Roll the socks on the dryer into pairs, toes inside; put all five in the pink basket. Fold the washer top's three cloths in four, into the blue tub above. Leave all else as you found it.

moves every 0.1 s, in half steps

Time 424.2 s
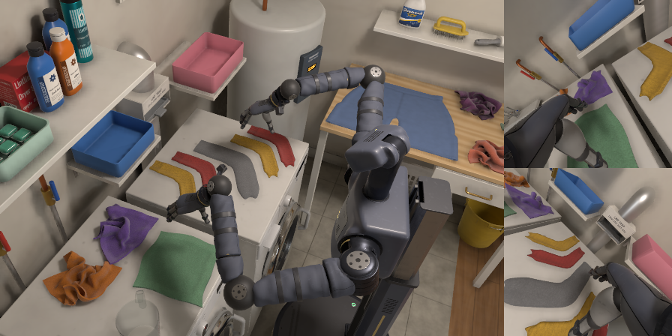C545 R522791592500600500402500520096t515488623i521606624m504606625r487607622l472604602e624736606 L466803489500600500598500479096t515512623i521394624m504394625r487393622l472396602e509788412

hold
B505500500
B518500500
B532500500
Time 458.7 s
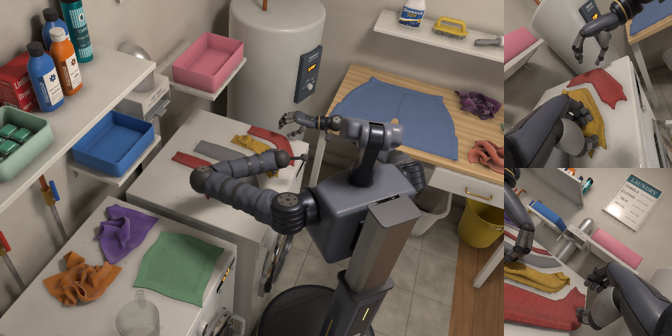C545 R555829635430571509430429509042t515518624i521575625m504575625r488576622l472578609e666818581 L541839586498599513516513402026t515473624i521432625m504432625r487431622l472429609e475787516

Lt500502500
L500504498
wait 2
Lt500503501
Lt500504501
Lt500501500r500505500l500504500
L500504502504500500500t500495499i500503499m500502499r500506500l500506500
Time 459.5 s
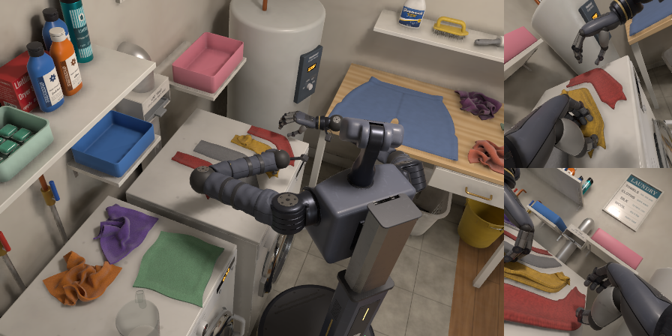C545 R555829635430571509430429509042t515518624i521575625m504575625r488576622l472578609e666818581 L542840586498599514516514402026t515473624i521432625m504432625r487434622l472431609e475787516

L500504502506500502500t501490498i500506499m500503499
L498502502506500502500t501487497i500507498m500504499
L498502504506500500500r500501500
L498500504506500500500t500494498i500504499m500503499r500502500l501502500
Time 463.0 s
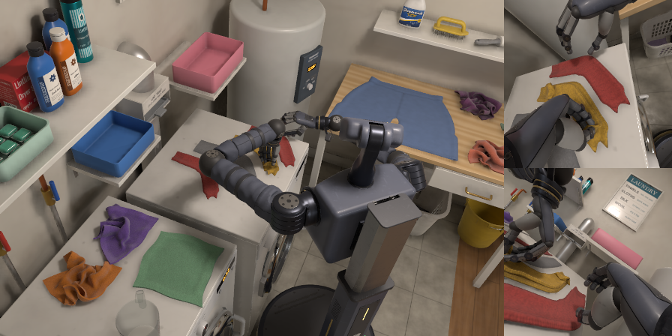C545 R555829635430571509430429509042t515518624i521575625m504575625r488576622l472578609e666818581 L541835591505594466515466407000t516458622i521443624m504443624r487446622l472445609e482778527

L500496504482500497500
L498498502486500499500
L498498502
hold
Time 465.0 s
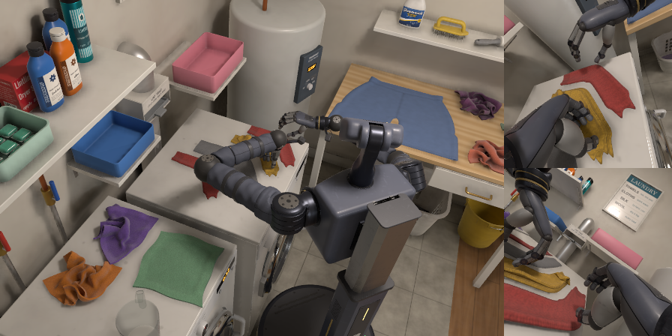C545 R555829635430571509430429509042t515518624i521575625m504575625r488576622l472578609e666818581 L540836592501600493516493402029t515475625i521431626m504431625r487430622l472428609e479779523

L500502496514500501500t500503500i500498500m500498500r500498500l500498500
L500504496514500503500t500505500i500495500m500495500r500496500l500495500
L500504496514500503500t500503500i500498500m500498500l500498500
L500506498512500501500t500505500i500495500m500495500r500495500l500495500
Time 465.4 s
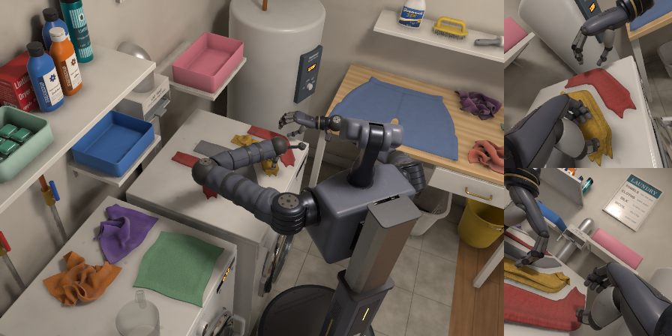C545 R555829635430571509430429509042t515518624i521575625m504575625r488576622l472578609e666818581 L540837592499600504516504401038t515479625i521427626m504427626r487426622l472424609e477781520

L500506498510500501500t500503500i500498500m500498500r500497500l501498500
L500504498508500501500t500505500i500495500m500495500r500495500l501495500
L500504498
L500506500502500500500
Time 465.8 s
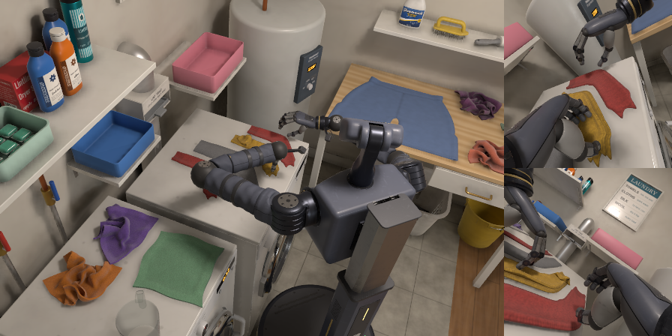C545 R555829635430571509430429509042t515518624i521575625m504575625r488576622l472578609e666818581 L540838592499600508516509402047t515484625i521422626m504422626r487421622l473419609e476783519

L500508500
L500508500
L500508500
L500506500
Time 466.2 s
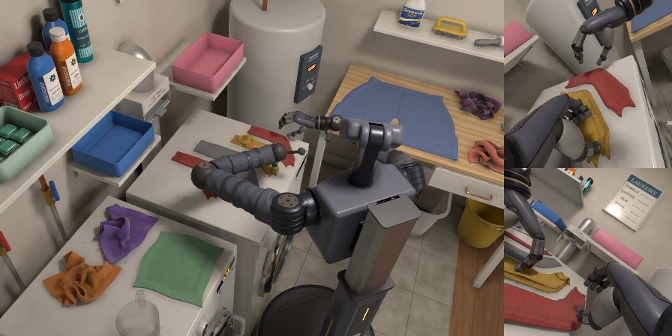C545 R555829635430571509430429509042t515518624i521575625m504575625r488576622l472578609e666818581 L540840592499600509516509402048t515485625i521421626m504421626r487421622l473419609e476784519

L500504500
hold
L500504500t501501500
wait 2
Lt501499500i500501500m500501500r500504500l500503500
L500502502502500502500t501494499i500504499m500502499r500507500l500507500
L500502504t501489499i500506499m500503499
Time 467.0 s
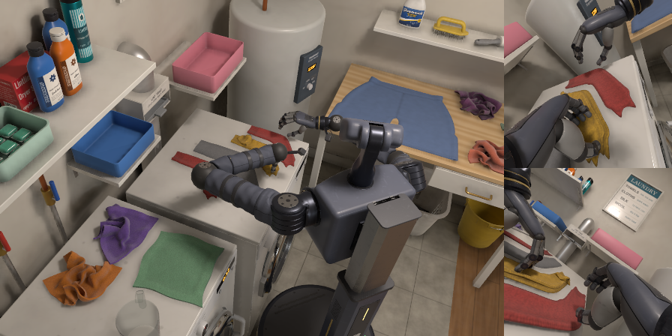C545 R555829635430571509430429509042t515518624i521575625m504575625r488576622l472578609e666818581 L540840592498600509516509402043t515482624i521424625m504423625r487425622l473424609e477785519

L498504506502500500500t501485498i500508499m500504499
L498502506502500500500t501488498m500504499r500502500l500502500
L498500504504500500500t501491498i500506499m500505499r500504500l500503500
L500500504t500494499i500505499m500505500r500505500l500504500
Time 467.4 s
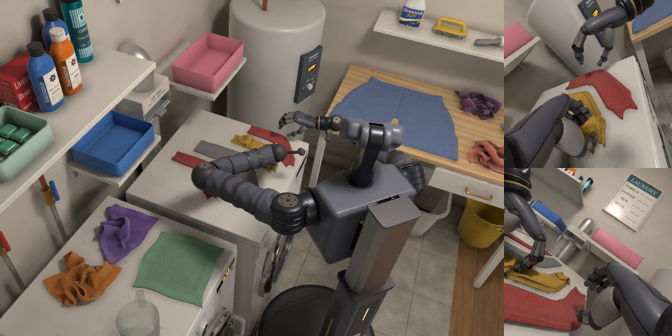C545 R555829635430571509430429509042t515518624i521575625m504575625r488576622l472578609e666818581 L540840593498599511516511402023t516468622i521432624m504428624r487430622l473427609e477785519

L500500504502500500500t500495499i500505499m500504500l500504500
L500500504504500502500m500503500r500503500l500504500
Lt500496500i500503500m500503500r500503500l500504500
L500500502504500500500t500497500i500503500m500503500r500503500
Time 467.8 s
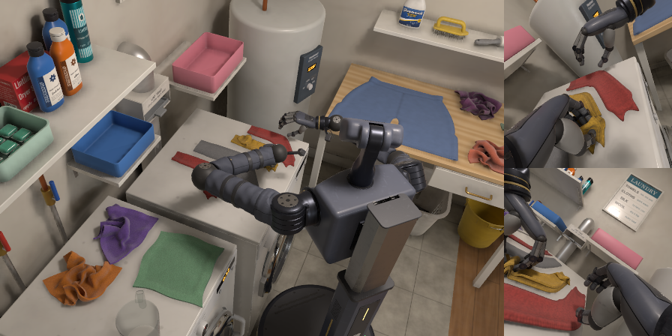C545 R555829635430571509430429509042t515518624i521575625m504575625r488576622l472578609e666818581 L540840594498599513515514402014t516463621i521436624m504432624r487434622l473432609e477786519

L498500504504500500500t500497500m500503500r500503500l500502500
L498500504504500502500t500497499i499503500m500503500r500503500l500503500
L498500504504500502500t500497499i499503500m500503500r500503500l500503500
L500500504506500500500t500497499i500503500m500503500l500503500
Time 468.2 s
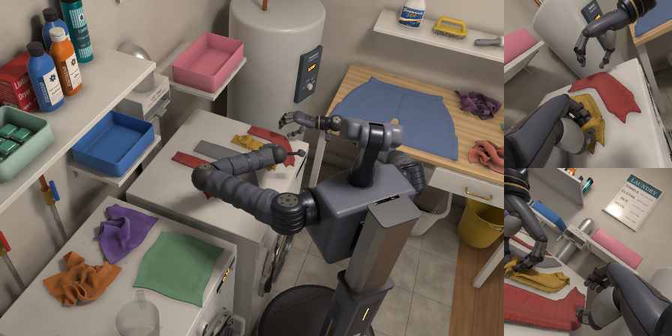C545 R555829635430571509430429509042t515518624i521575625m504575625r488576622l472578609e666818581 L539840595497599517515517403008t516461621i520439624m504436624r487438622l473436609e477786518

L500500504506500500500t500497500i500503500r500502500l500502500
Lt500497500m500502500r500502500l500502500
Lt500497500i500503500m500502500r500502500l500502500
Lt500496499i500504499m500503500r500503500l500502500
Ll500502500
Li500504499r500502500l500502500
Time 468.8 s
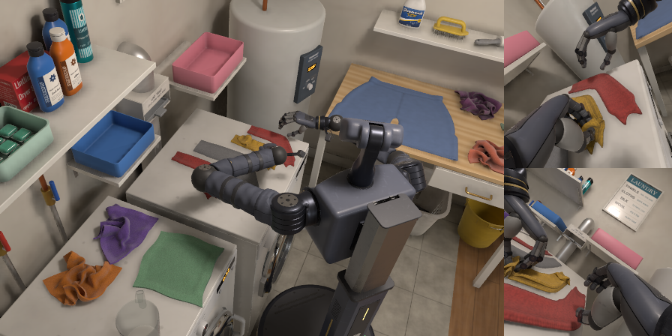C545 R555829635430571509430429509042t515518624i521575625m504575625r488576622l472578609e666818581 L539840596497598519515519403004t516459621i521441624m504439624r487441622l472439609e477787518

L500500498498500500500t500499500i500502500r500499500l500499500
L502500496496500500500t500508502i500496501m500496501r500494500l500495500
L502500496494500500500t499513503i500493501m500494501r500492500l500492500
L502500496494500498500m500495501e500486504
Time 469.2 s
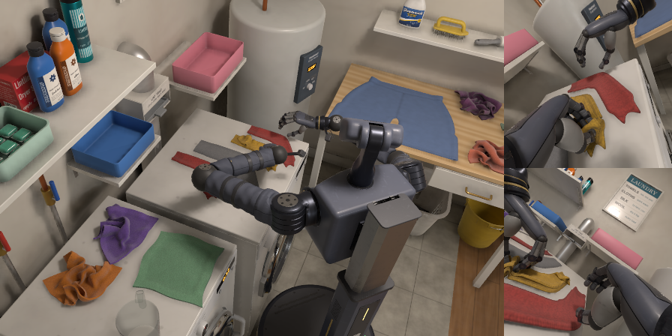C545 R555829635430571509430429509042t515518624i521575625m504575625r488576622l472578609e666818581 L540840595497599516515516403012t515464623i521438625m504436625r487437622l472435609e477787519

L502500496496500498500t499514501i500494500m500495500r500494500l500494500e502490504
L502502496496500500500t500512501i500497500m500497500r500497500
L502504496496500500500t500513501i500496500m500496500r500495500l500495500
L502504496496500500500t501512501i500496500m500496500l500496500
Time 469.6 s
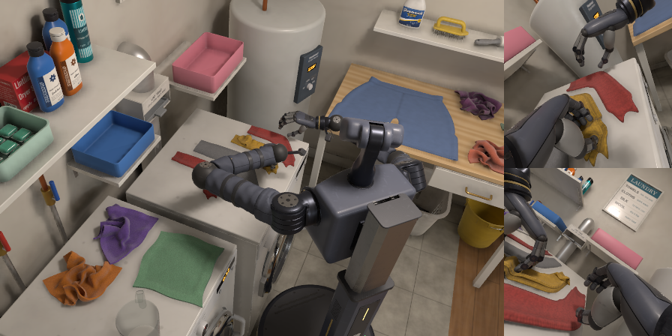C545 R555829635430571509430429509042t515518624i521575625m504575625r488576622l472578609e666818581 L540840594498599513516513402028t514475624i521432625m504431625r487431622l472429609e477785519

L502504494496500498500t501512501i500495500m500496500r500496500l500496500
L500504494t501511500i500496500m500496500r500496500l500496500
L500504494498500500500t501510500i500496500m500496500r500496500l500496500
L502504494498500500500t501510500i500496500m500495500r500495500l500495500
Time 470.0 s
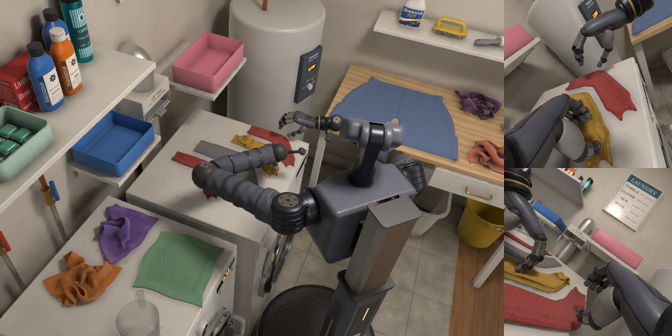C545 R555829635430571509430429509042t515518624i521575625m504575625r488576622l472578609e666818581 L540839593498599511515511402043t515485624i521426625m504426625r487426622l472424610e477784519

L502504494498500500500
L502504494t501508500i500496500m500496500r500496500l500496500
L502504494498500500500
Lt500506500i500495500m500496500r500496500l500496500
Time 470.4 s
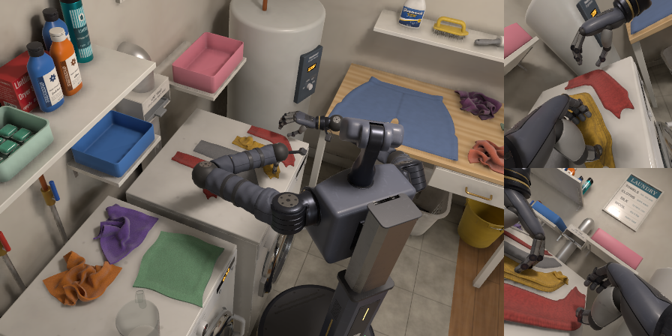C545 R555829635430571509430429509042t515518624i521575625m504575625r488576622l472578609e666818581 L541839592499600509515509402054t516491624i521422625m504421625r487421622l472419610e477784519

L502504496t500504500
L502504494498498500500t500502500
Lt500501500
Lt500496500i500502500m500501500r500506500l500506500
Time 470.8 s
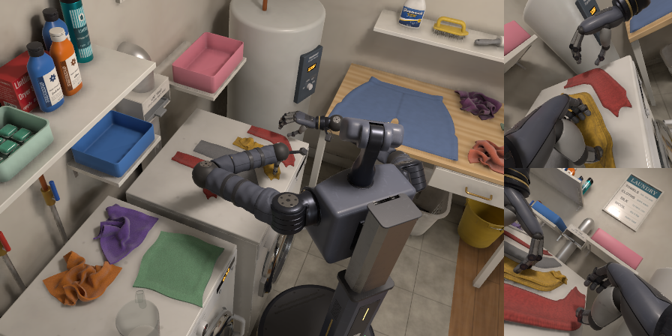C545 R555829635430571509430429509042t515518624i521575625m504575625r488576622l472578609e666818581 L541840591499600507516508402059t515493624i521418625m504419625r487418622l472416610e477784520

L498504500502500500500t500490500i500505500m500503500
Lt501484499i500507499m500504499
Li500506499m500504499r500503500l500503500
Lt500492500i500504500m500504500r500504500l500504500
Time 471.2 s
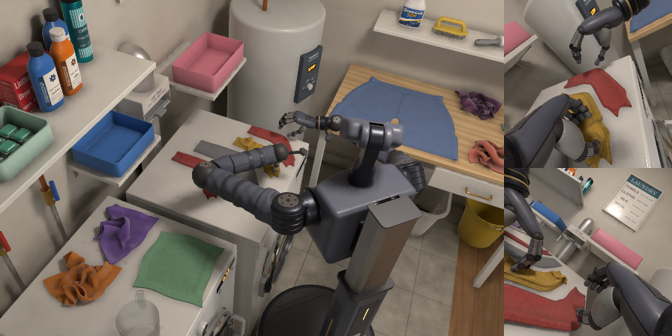C545 R555828635430571509430429509042t515518624i521575625m504575625r488576622l472578609e666818581 L541840591499600508516508402041t516480623i521425625m504422625r487425622l472422610e477784519

Lt500498500i500503500m500504500r500505500l500506500
L500498500t500501500i500501500m500502500r500503500l500503500
L500492500t500505500i500497500m500498500r500497500l500497500
L498486498t499508501i500493501m500495501r500492500l500491500
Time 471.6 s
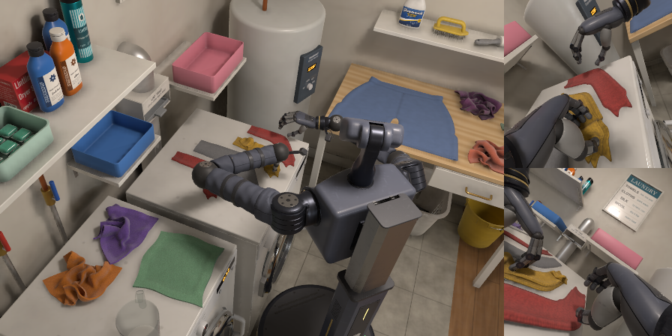C545 R555829635430571509430429509042t515518624i521575625m504575625r488576622l472578609e666818581 L541839591499600508516508402038t516479623i521427625m504425625r487428622l472426610e477784519

L498480496502500500500t499508501i500493501m500494501r500491500l501491500
L500480496
L500482496504500502500t500502500
L500484494506500502500t501500500i500501500m500501500r501500500l500501500
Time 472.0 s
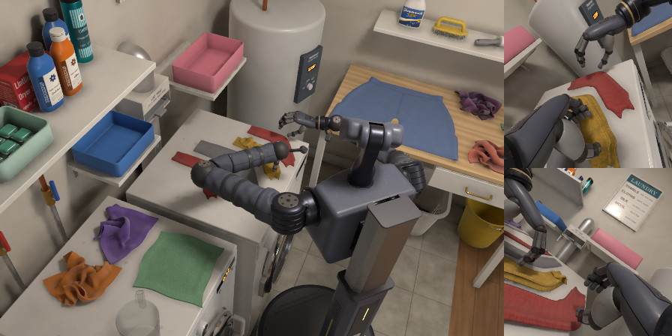C545 R555828635430571509430429509042t515518624i521575625m504575625r488576622l472578609e666818581 L541835590498599510516510402052t515486624i521420626m504419626r487419622l473417610e476782519

L501488488506500500500t500499500i500501500r500501500
L503492482510500501500t500496500i500502500r500502500l500502500
L504494474514500503500t500491499i500504499m500502499
L504494468516500503500t500498500i500502500r500502500l500502500e489504483
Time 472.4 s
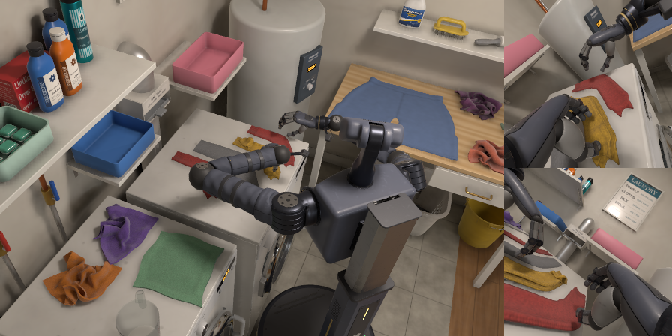C545 R555829635430571509430429509042t515518624i521575625m504575625r488576622l472578609e666818581 L541833587497598518516518403046t515483624i521422625m504421625r487421622l473419610e475783516

L503496466520500503500t500501500m500502500
L505496464522500504500t500502500i500500501m500502500r500502500
L507496463520500505500t500501500i500501500
L505498464520500503500t500498500i500502499m501500500r500502500l500502500
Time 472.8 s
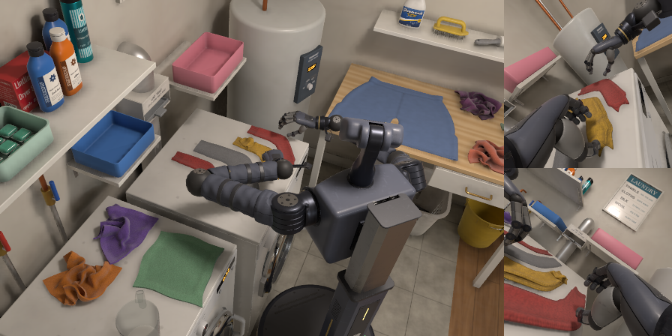C545 R555829635430571509430429509042t515518624i521575625m504575625r488576622l472578609e666818581 L542832579494594533515534407044t515482624i521423626m504423625r487423622l473420610e473787512

L506500467520500503500t500493500i500504499m500501500
L504502470518500503500t500499500i500502500m500500501r500502500l500502500
L504502474516500503500t500495499i500504500m500502500
L504504474516500503500t501500500i500499500m500501500l500502500e499518490
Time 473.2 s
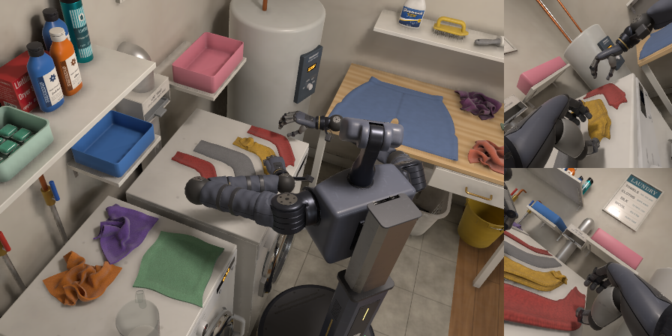C545 R555829635430571509430429509042t515518624i521575625m504575625r488576622l472578609e666818581 L543831573492588547514547413038t515479624i521427625m504424626r487425622l473423610e472793508

L504504474518500503500t500501500i500499500m500502499r500501500e499518490
L502504476518500505500t500500501i500501500m500501500r500502500
L504504478516500503500t500495500i500504500m500502500
L505504480514500503500t500499500i500500501m500500501l500501500
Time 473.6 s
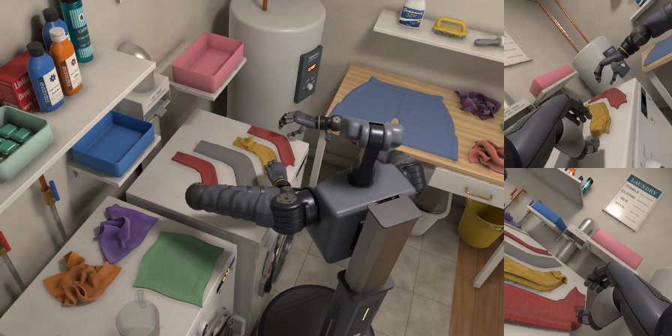C545 R555829635430571509430429509042t515518624i521575625m504575625r488576622l472578609e666818581 L544832568491581558513559420035t515477624i521428625m504426625r487427622l472424610e472797506

L503506482514500503500t500494499i500502500m500502500
L503504484512500501500t500502500i501500500m500502500r500501500l500502500
L501502488508500501500i500501500
L502502494506500502500
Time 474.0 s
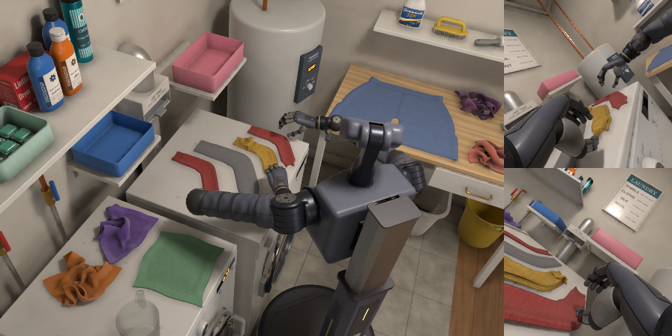C545 R555829635430571509430429509042t515518624i521575625m504575625r488576622l472578609e666818581 L545832565489575565512566426032t515476624i521429625m504428625r487428622l472426610e473801504

Lm500501500
L500500500
hold
hold
hold
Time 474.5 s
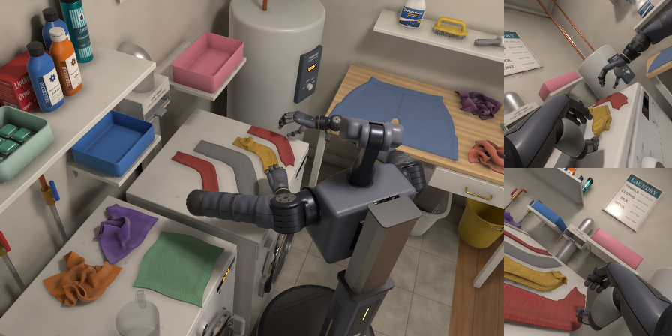C545 R555829635430571509430429509042t515518624i521575625m504575625r488576622l472578609e666818581 L545832564489574566512567427033t515477624i521429626m504429625r488428622l472426610e473802503

R497500492500498496500t500499500i500502500m500501500r500501500l500502500 L500502498i500501500r500502500l500501500
R497500484500498494500t500497500i500503500m500503500r500503500l500503500 L500504496t500496500i500504500m500501500r500503500l500503500
R496498476501498492500 L502504494t500498500i500502500m500503500l500502500
R494498470501496488500t500497500i500503500m500503500r500503500l500503500 L502504494t500497500i500503500m500501500r500503500l500503500
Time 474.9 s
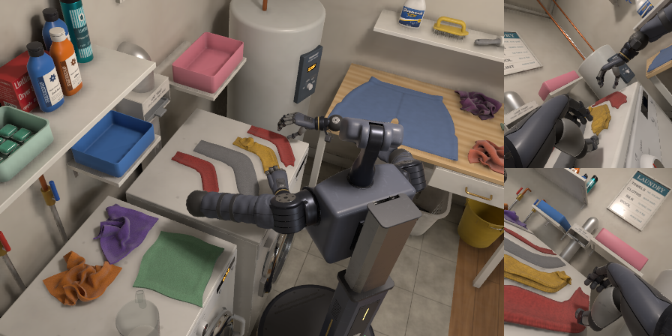C545 R555829631434574508426433508047t515516624i521578625m504578625r487578622l472580609e668816582 L545833564489574566512567427029t515475624i521432626m504430625r488431622l472428610e473802503

R493498466501494486500 L502506494i500501500m500503500
R493498462501494486500t500497500i500503500m500503500r500503500l500503500 L499508492t500497500i500504500m500501500r500503500l500503500
R489498459503494484500 L499508492t500498500i500502500m500503500
R489496457503494482500t500497500i500503500m500503500r500503500l501503500 L501506492t500497500i500503500m500501500r500502500l500503500
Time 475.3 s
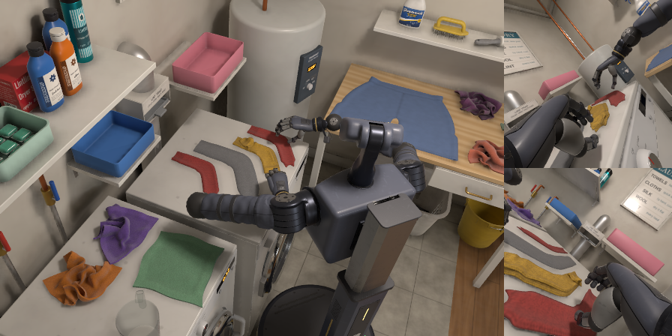C545 R553829622443582507418443503053t515513624i521581625m504581625r487581622l472584609e670810585 L545835562489574566512567427024t516473624i521435626m504433625r488434622l472431610e473804502

R489496455503494482500 L501506492t500493498i500505498m500503499e500500502
R491498455503494484500t500497500i500503500m500503500r500503500l500502500 L502504494t499500500i500502500m500501500r500502500l500502500
R491498455505494484500m500502500r500502500l500501500e497466516 L500504496t500497500i500503500m500501500
R489500455505494482500t500497500i500503500m500503500r500503500l500502500 L500504496t500501501i500499501m500502501
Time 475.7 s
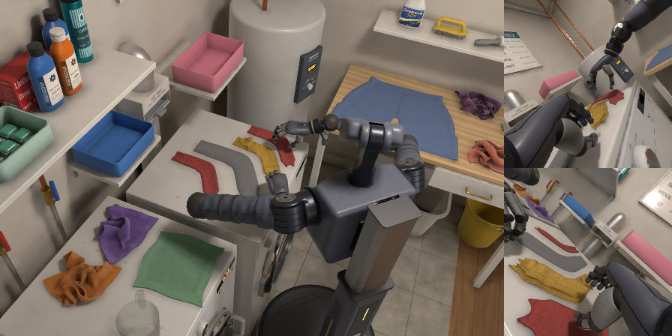C545 R551828612454589507411454498059t515510624i521584625m504584625r487584622l472586609e671802588 L545836561489574566512567427018t515470624i521438625m504434625r488436622l472433610e473804502

R487498457505494482500 Lt500498500i500501500m500501500
R487498459505494484500t500498500m500502500r500502500l500502500 Lt500493498i500503498m500503499
R487500459505496484500 Lt500501500i500499500m500501500
R485500459505496484500t500498500i500502500m500501500r500502500l500501500 Lt500502501
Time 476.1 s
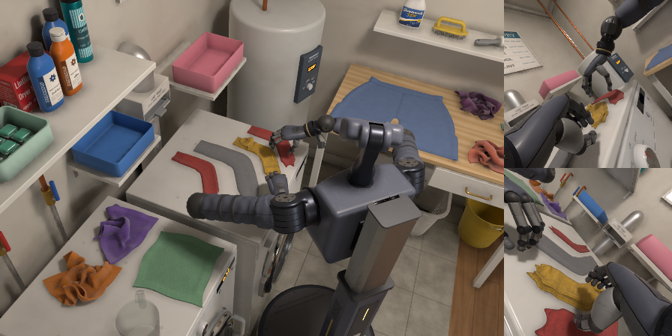C545 R549829603466594509406466493063t515508624i521586625m504586625r487586622l472589609e667798591 L545836561489574566512567427014t515467623i521439625m504437625r488436622l472434610e473804502

R483504457507496483500m500501500r500501500
R483506455507496481500t500498500m500502500r500502500l500501500
R482506453507496481500r500501500
R483508455509496481500t500498500i500501500m500502500r500502500l500502499
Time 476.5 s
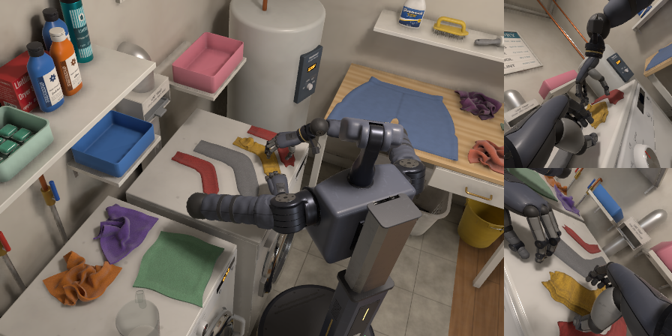C545 R545830593479597514403480489066t515506624i521587625m504588625r487588622l472590609e659795593 L545836561489574566512567427018t515470625i521437625m504436625r488436622l472434610e473804502

R485510457509496481500
R485510459507496483500t500498500i500502500m500502500
R485512463507496485500m500501500r500501500
R488510469507496489500t500498500i500502500m500502500r500502500l499504499
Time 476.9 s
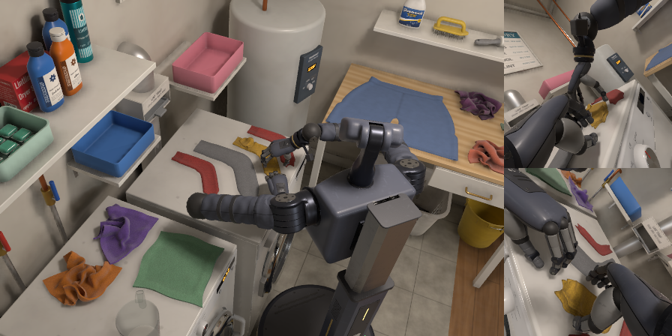C545 R542833585490598519401493485070t515504624i521589625m504589625r487590622l473588610e650794595 L545836561489574566512567427018t515470625i521437625m504436625r488436622l472434610e473804502

R492512477505498492500m500501500
R495512482504500496500
R497512488504500498500l500502499
R501516492504498500500
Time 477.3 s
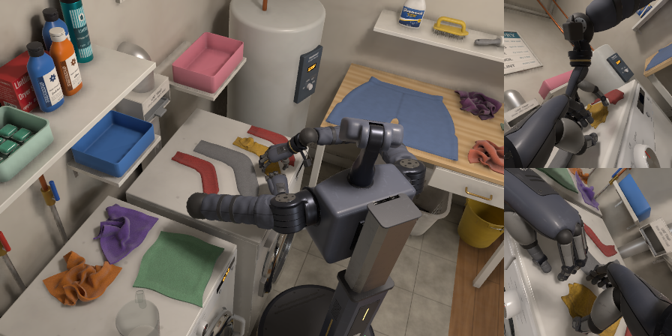C545 R542835581493597522401497484072t515503624i522590625m504590625r487591622l472591609e646795595 L545836561489574566512567427018t515470625i521437625m504436625r488436622l472434610e473804502

R502518494
R502518496502500502500
R500516496
R500516496502500500500
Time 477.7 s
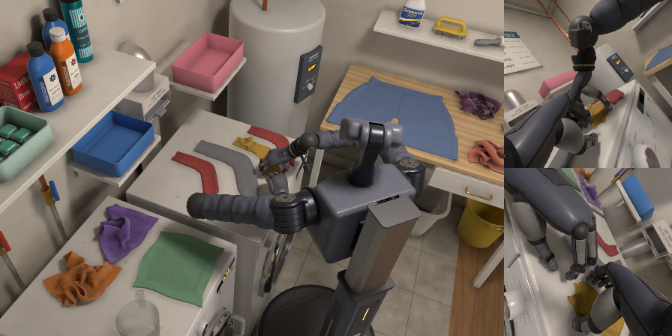C545 R542839580492597524401496484072t515503624i522590625m504590625r487591622l473589609e646797594 L545836561489574566512567427018t515470625i521437625m504436625r488436622l472434610e473804502

R500512498
R502508498502500500500
R502504500e502494502
hold
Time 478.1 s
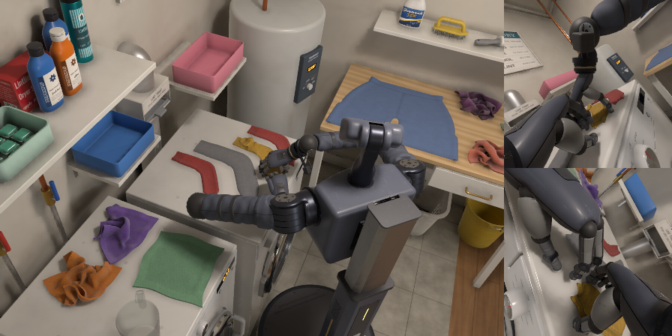C545 R542841580492596525401497484072t514503624i522590625m504590625r487591622l473589609e646797594 L545836561489574566512567427018t515470625i521437625m504436625r488436622l472434610e473804502

R500504502
Rt501500501
Rt501502501i499499500r500497500l499501500
R502502502t501507500i499497500m500499500
R504502502t501512500i500495500m500497500r500495500l500498500
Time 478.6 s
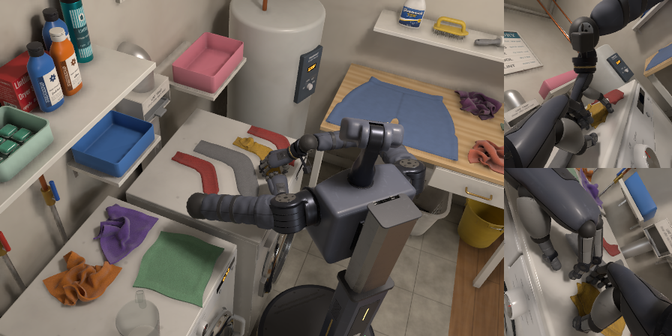C545 R542841580493597525401497484069t514505624i521588625m504590625r487588622l472590609e646797594 L545836561489574566512567427018t515470625i521437625m504436625r488436622l472434610e473804502

Rt501516499i500493500m500496500l500498500
Rt501511500m500496500r500495500l500496500
R500502500t502512499i500493500m500494500r500494500l500495500
R500502500498500502500i500494500m500494500r500493500l500493500
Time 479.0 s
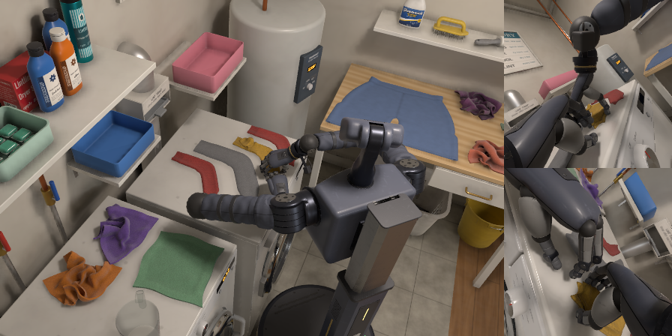C545 R542841580493597525401497484048t514519624i521580625m504584625r487582622l473583609e647797594 L545836561489574566512567427018t515470625i521437625m504436625r488436622l472434610e473804502

Rt502510499i500493500m500493500r500493500l500494500
R500502500500500502500t501511498i500493499m500493499r500493500l500494500
Ri500493499m500494499r500494500l500495500
R500502500500500502500t501507499i500494499m500494500r500495500l500495500
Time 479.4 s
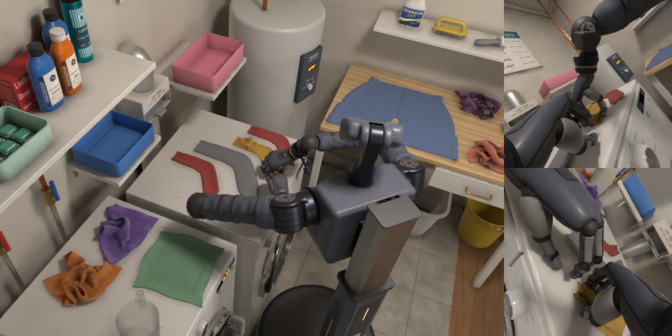C545 R542841580491596525401495484029t515530622i521572625m504576624r487574622l473576609e647797594 L545836561489574566512567427018t515470625i521437625m504436625r488436622l472434610e473804502

Rt500504500i500495500m500495500r500495500l500495500
R502500502500502502500t500503500i500496500r500496500l500496500
Rt500504500i500495500m500496500r500496500l500496500
R500500500500500502500t500505499i500495499m500496499r500496500l500496500
